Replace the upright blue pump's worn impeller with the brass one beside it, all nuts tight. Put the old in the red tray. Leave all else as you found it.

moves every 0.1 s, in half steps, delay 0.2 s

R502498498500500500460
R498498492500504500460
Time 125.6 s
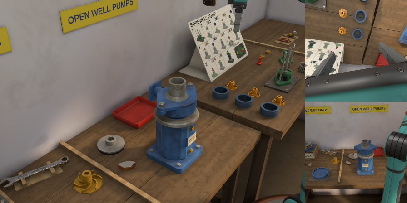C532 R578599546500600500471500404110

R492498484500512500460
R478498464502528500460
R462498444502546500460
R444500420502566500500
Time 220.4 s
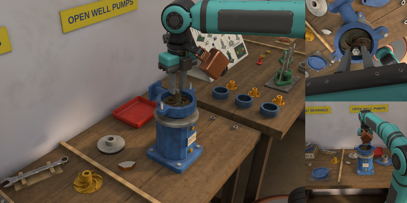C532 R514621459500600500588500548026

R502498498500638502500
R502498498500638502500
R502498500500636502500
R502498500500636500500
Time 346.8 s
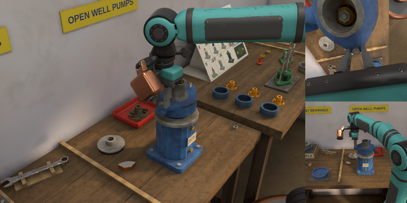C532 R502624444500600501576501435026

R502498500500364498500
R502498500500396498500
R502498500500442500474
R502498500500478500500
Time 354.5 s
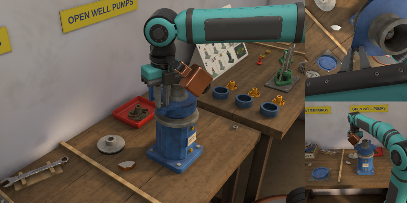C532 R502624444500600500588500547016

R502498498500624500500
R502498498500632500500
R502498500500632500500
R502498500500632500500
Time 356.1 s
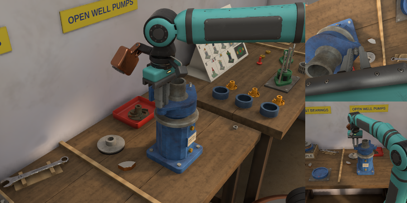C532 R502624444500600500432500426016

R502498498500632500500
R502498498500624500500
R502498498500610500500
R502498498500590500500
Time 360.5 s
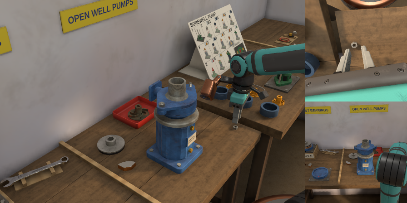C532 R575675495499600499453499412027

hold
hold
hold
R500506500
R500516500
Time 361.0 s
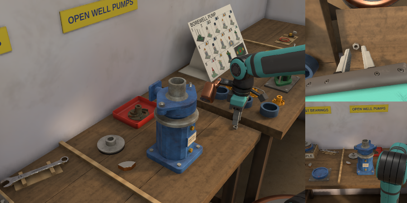C532 R575677496500600500453500412027

R500526498
R502532498
R502528498
R502522500
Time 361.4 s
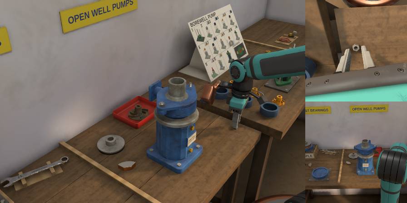C532 R575681496500600500453500412027

hold
hold
hold
R500498498500500500473
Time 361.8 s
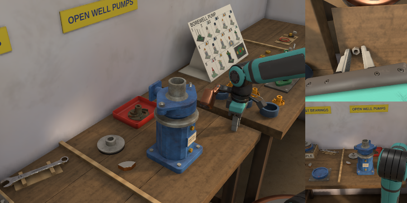C532 R575684496500600500453500412027

hold
hold
hold
R502498500
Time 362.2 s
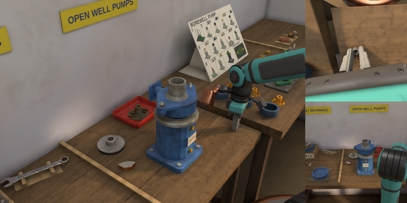C532 R575684496500600500453500412016

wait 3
R502488498
R500474498500496500500
R496448494500482500500
R490424490500462500500
R484394484500440500500
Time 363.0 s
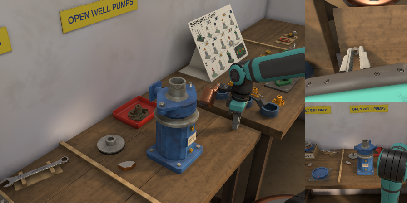C532 R575683496500600500453500411016

R480376480500426500500
R474364478500416500500
R468364476500410500500
R454370474500406500500
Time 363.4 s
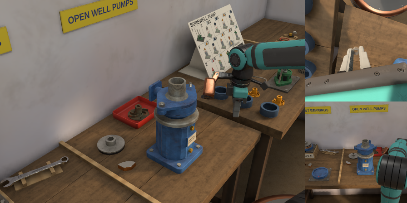C532 R572664494500600500489500401016

R440378470498402500500
R422388466498400500500
R410398464498398500500
R398408462498398500500
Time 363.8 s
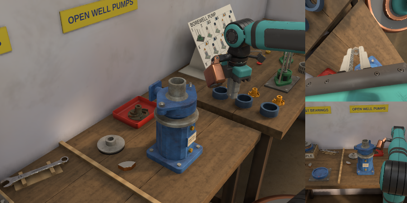C532 R564642489500600501544501410016

R392416459498398500500
R390424459500402500500
R392434459500408500500
R404446464500420500500
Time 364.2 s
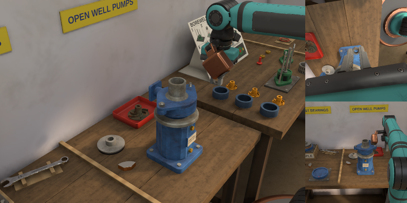C532 R549628483500600500584500446016

R418458470498432500500
R438474478498448502500
R456490484498464502500
R476506490500480502500
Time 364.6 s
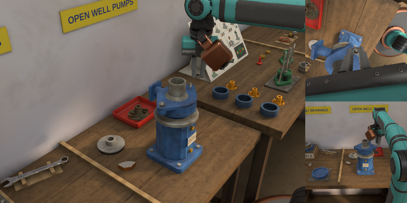C532 R532617476501600501600499494016

R490514494
R500512498
hold
R502500500
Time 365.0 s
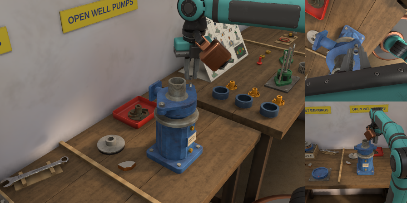C532 R526618474500600500599500510016

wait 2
R502506498
R502512498
R502518498
R502518498
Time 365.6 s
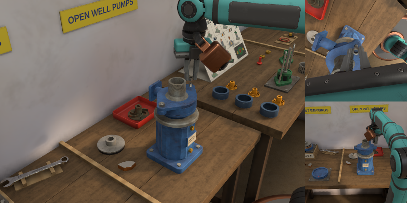C532 R526619474500600500599500510016

R502516500
R502512500500508500500
R502506500500546500500
R500502500500588500500
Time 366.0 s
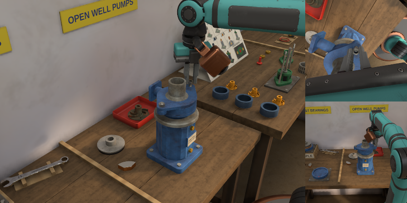C532 R526622474500600500599500510016

R500500500500620500500
R500500500500632500500
R500500500500636500500
R500500500500636502500
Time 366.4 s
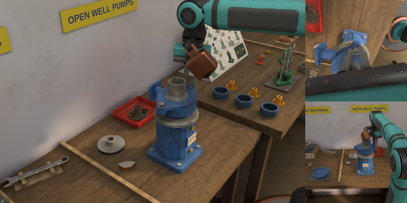C532 R526623474500600500595500469016

R500500500500636502500
R502500500500636502500
R502500500500636500500
R502500500500636500500
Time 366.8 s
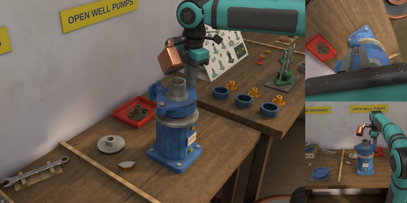C532 R526623474500600500542500409016

R502500500500636500500
R502500500502636500500
R502500500502636500500
R502500500502636500500
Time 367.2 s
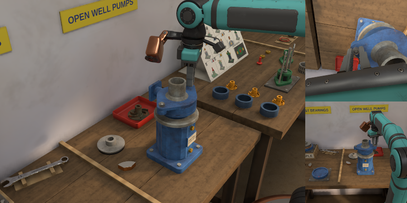C532 R526623474500600499472500404016

R502500500500636500500
R502500500500636500500
R502500500500636500500
R502500500500636500500
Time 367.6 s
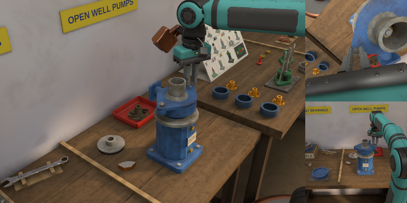C532 R526623474500600500407500464016

R502500500500636500500
R502500500500636500500
R502500498500634500500
R502500498500634500500
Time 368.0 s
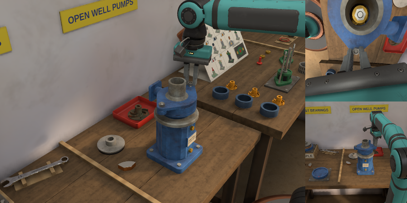C532 R526623474499600500410500544016

R502500498500636500500
R502500498498636500500
R502500498498632500500
R502500500498598500500
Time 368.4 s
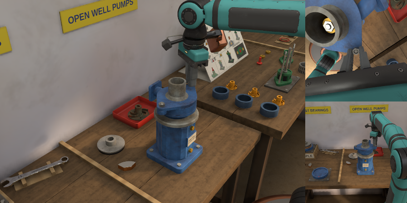C532 R526623474499600501471499596016

R502500500498554500500
hold
hold
hold
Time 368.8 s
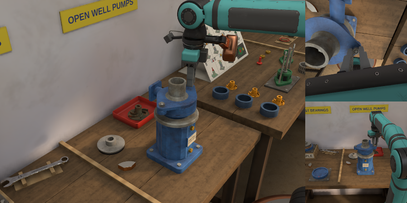C532 R526623474500600500532500595016

R502500500500500500510
hold
R502500498500496500500
R502498498500462500500
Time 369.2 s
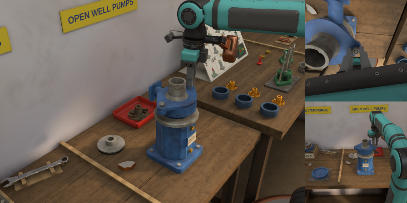C532 R526623474500600500535500594026

R502498498500418500500
R500496500500382500500
R500496500500368500500
R500496500500364500500
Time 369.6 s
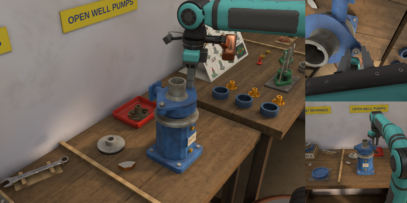C532 R526624474500600500515500599026

R502498498500362500500
R502498498500362500500
R502498498502362500500
R502498500502364502500
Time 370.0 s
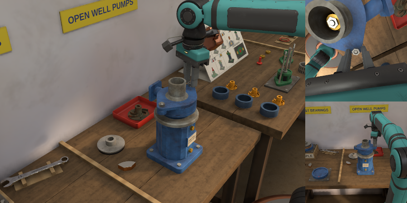C532 R526623474500600500448500585026

R502498500500364502500
R502498500500364500500
R502498498500362500500
R502498498500362500500
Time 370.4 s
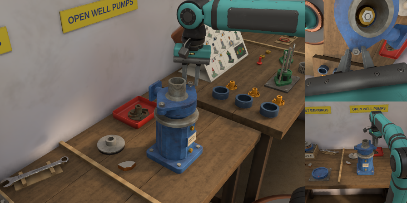C532 R526623474500600500402500519026

R502496498500362502500
R502498500500364502500
R502498500500364500500
R502498500500364500500
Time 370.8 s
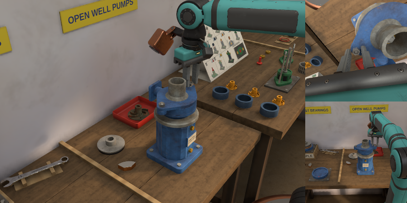C532 R526623474500600500427500432026

R500498498500362500500
R502498498498362500500
R502498498500362500500
R502498500500364500500
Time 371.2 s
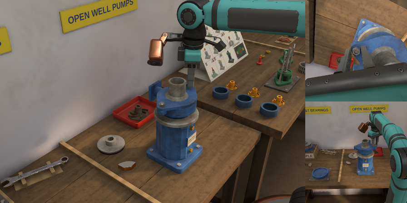C532 R526623474500600501490501400026

R502498500500364500500
R502498500500364498500
R502498500500362498500
R502498498500362498500
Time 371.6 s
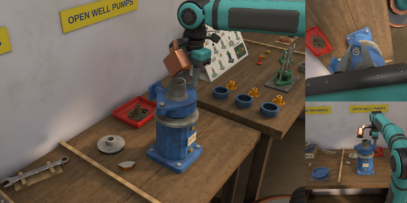C532 R526623474499600500574501433026

R502498498500392500500
R500498498500436500474
hold
hold
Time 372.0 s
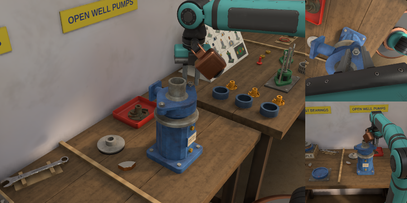C532 R526623474500600500600500507026

R502498500
hold
R502498500500530500500
R502498500500574500500
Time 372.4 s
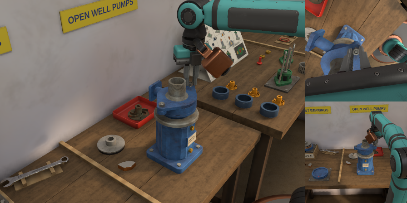C532 R526623474500600500598500518016

R502498500500614500500
R502498500500632500500
R502498500500636500500
R502498500500636500500
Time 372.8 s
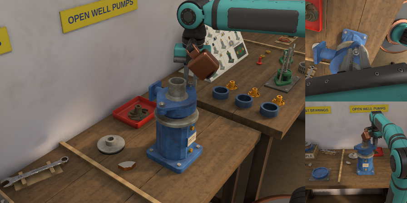C532 R526623474500600500596500472016

R502498500500636500500
R502498500500636502500
R502498500500638502500
R502498500500638500500
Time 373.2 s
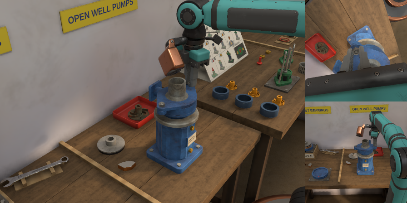C532 R526623474500600500545500411016

R502498500500638500500
R502498500500636500500
R502498500502636500500
R502498500502636500500
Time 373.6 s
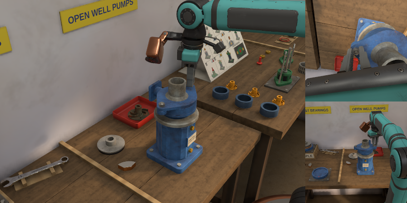C532 R526623474500600500474500403016

R502498500502638500500
R502498500500638500500
R502498500500638500500
R502498500500636500500
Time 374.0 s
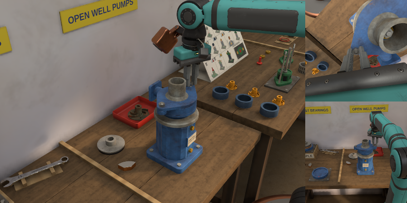C532 R526624474500600500411500454016

R502498500500636500500
R502498500500636500500
R502498500500638500500
R502498500500638498500
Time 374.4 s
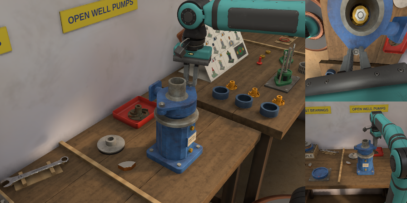C532 R526624474499600500410500544016

R502498500500638498500
R502498500500636500500
R502498500500636500500
R502498500500616500500
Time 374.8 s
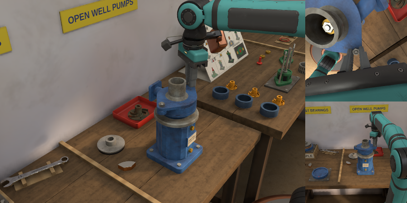C532 R526624474500600500472500596016

R502498500500574500500
hold
hold
hold
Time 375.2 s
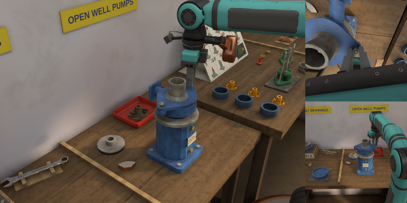C532 R526624474500600500531500595016

hold
R502498500500500500510
hold
hold
hold
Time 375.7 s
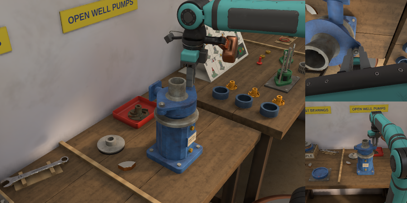C532 R526624474500600500535500594025

R500498498500478500500
R500498498500436500500
R502498498500394500500
R502498500500372500500
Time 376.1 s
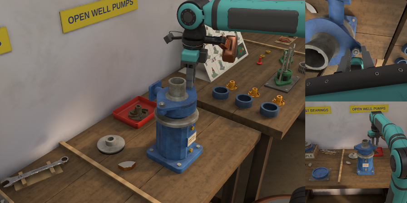C532 R526624474500600500532500595026

R502498500500364500500
R502498500500362500500
R502498498500362500500
R502496498502362500500
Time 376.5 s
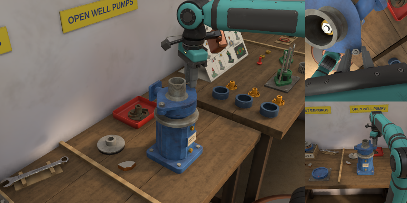C532 R526624474500600500455500589026

R502496498502364502500
R502498498500364502500
R502498500500364500500
R502498500500362500500
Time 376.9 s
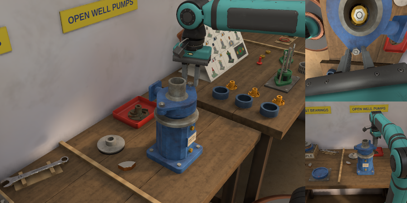C532 R526624474500600500404500527026

R502498500500362500500
R502498498500362502500
R502498498500364502500
R502498498500364500500
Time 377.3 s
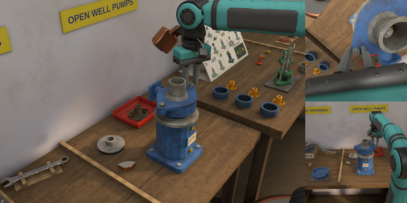C532 R526624474501600500416501446026

R502498500500364500500
R502498500500362500500
R502498500498362500500
R502498498500362500500
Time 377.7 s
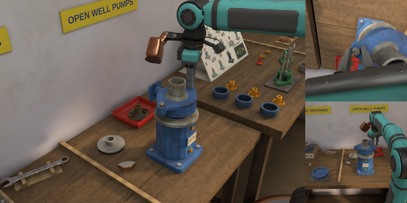C532 R526624474500600501482501402026

R500498498500364500500
R502498498500364500500
R502498500500364498500
R502498500500362498500
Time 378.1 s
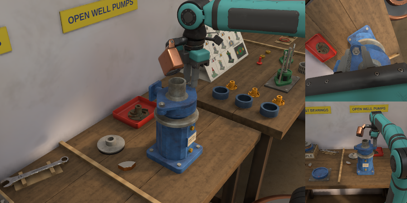C532 R526624474499600501561501421026

R502498500500362498500
R502498498500376500500
R502498498500418500500
R502498498500462500474
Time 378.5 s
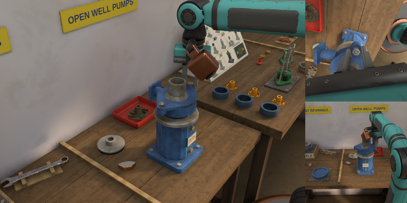C532 R526624474500600500600500491026

hold
hold
hold
R502498500500514500500
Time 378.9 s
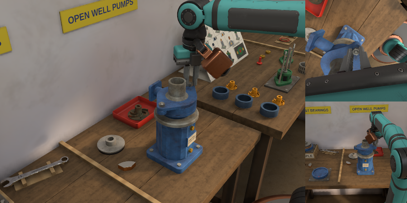C532 R526624474500600500598500517016

R502498500500556500500
R502498500500598500500
R502498500500626500500
R502498500500634500500
